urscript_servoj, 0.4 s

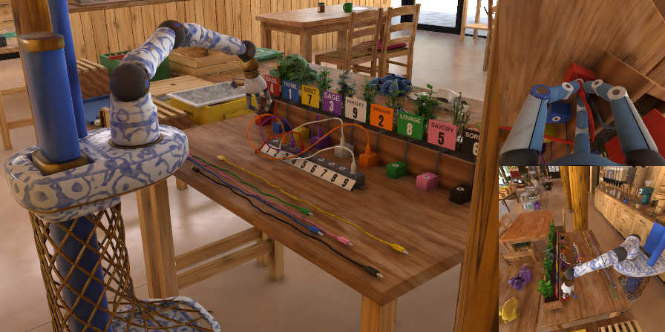R joints -46 72 -52 61 55 54 -3, 684 236 879, 25 2 -97, 97 -1 25, 6, tips 0 -13 144, 8 5 145, -9 6 145. Torso joints 577. Base. Camera -532 -1471 1505, 52 77 -38, 82 -57 -4
servoj([-0.7956, 1.2587, -0.9088, 1.0626, 0.9684, 0.9452, -0.0460])
rq_move(244)
set_thumb([0.000, -0.013, 0.144])
set_index([0.008, 0.005, 0.145])
set_middle([-0.009, 0.006, 0.145])
set_torso([0.577])
set_base([0.000, 0.000, 0.0000])

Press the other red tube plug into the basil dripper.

servoj([-0.7960, 1.2575, -0.9101, 1.0595, 0.9675, 0.9476, -0.0435])
rq_move(140)
set_thumb([0.000, -0.043, 0.146])
set_index([0.037, 0.021, 0.146])
set_middle([-0.037, 0.021, 0.146])
